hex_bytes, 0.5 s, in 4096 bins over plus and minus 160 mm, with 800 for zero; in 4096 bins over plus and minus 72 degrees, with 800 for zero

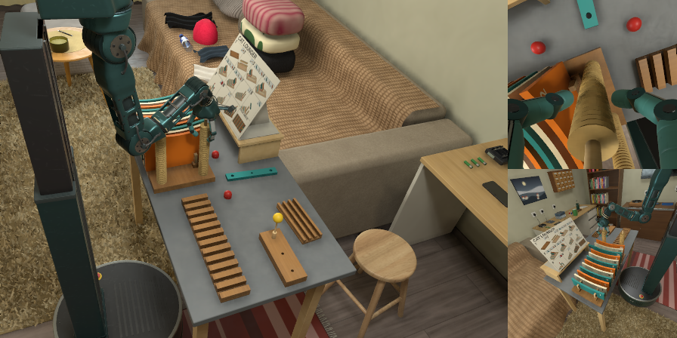R -67 1025 1334, 0 100 0, -46 0 -89, 48, tips 0 -32 152, 28 16 152, -28 16 152. Base. Camera 2014, 8 66 75, 99 -11 0

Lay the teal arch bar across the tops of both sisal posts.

80980365B7FC8047BEAAA8007F4800800800800800800800800800800
